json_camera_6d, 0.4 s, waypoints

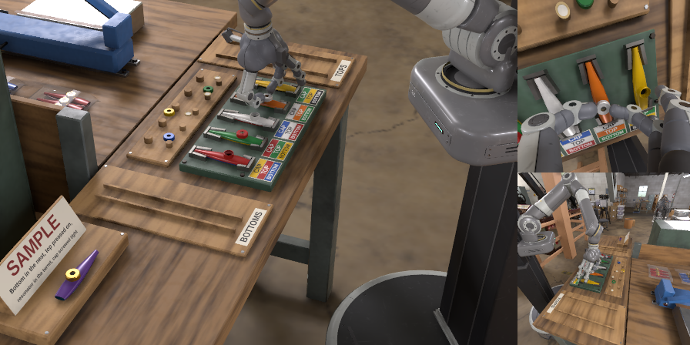R 17 -176 1812, 9 71 70, 63 -59 51, 18, tips 0 -22 158, 30 95 176, 0 19 159, -30 94 176. Base. Camera 976, 1 -80 -60
{"arm": {"position": [0.017, -0.176, 1.812], "rotation": [-0.773, -0.389, 0.501, 0.628, -0.586, 0.512], "gripper": 0.018, "thumb": [0.000, -0.022, 0.158], "index": [0.030, 0.095, 0.176], "middle": [0.000, 0.019, 0.159], "ring": [-0.030, 0.094, 0.176]}, "base": [0.000, 0.000, 0.000]}

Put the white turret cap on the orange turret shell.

{"arm": {"position": [0.019, -0.172, 1.813], "rotation": [0.076, -0.603, 0.794, 0.984, -0.081, -0.156], "gripper": 0.003, "thumb": [0.000, -0.017, 0.155], "index": [0.030, 0.094, 0.176], "middle": [0.000, 0.009, 0.156], "ring": [-0.030, 0.095, 0.176]}, "base": [0.000, 0.000, 0.000]}
